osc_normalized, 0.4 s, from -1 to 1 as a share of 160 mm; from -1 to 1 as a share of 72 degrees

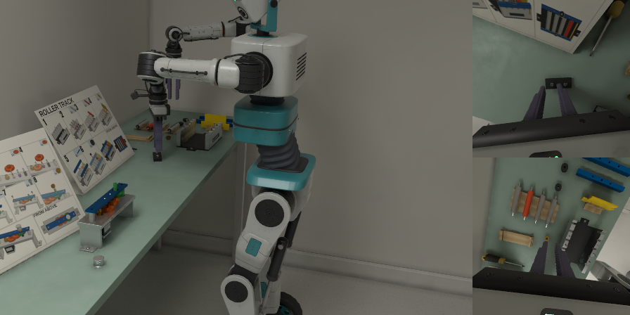R 515 -309 184, 0 0 -100, -98 -22 0, 20. L 460 -28 57, -1 1 -100, 54 -84 -1, 30. Base. Camera -357 1781 719, 25 -91 -33, -96 -28 4

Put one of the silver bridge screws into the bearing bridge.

[0.000, 0.000, 0.000, 0.000, 0.000, 0.000, 0.69, 0.019, 0.000, -0.147, -0.006, -0.003, 0.001, 0.53, 0.000, 0.000, 0.000]
